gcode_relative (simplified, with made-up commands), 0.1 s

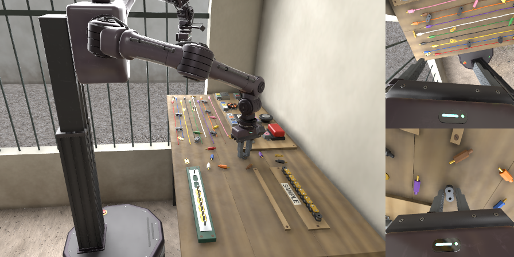R 564 -258 17, 0 0 -100, -96 -27 0, 26. L 418 292 289, 0 0 -100, -36 -93 0, 110. Base. Camera 158 -1169 596, 19 88 -44, 98 -20 2

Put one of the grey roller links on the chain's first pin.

G4 P0
